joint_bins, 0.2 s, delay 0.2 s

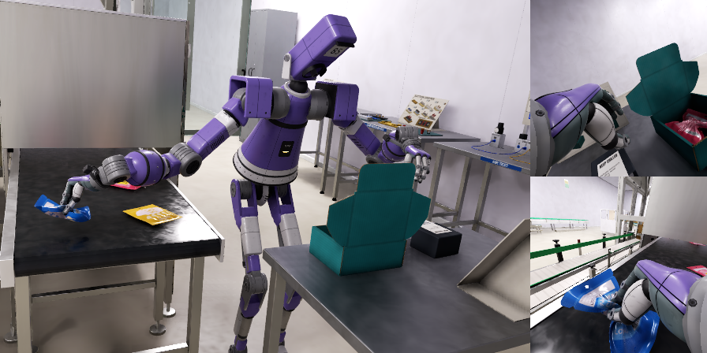R joints 28 44 53 59 -29 -82 112, 140 -823 79, 1 -52 -85, -94 -29 16, 9, tips 16 22 125, 21 44 123, 3 48 126, -13 48 122. L joints 27 48 9 129 54 -57 20, 497 244 233, 38 -32 -87, -89 14 -44, 39, tips 15 -20 124, 24 -74 125, 6 -74 125, -10 -40 66. Torso joints 435. Base. Camera 1660 -908 612, -86 44 -26, 43 90 9

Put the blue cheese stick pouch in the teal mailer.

128 130 130 134 129 123 123 0 128 128 128 128 128 128 128 128 128 128 128 128 128 128 128 128 128 128 128 104 128 128 128 128 128 128 128 128 128 128 128 128 128 128 128 128
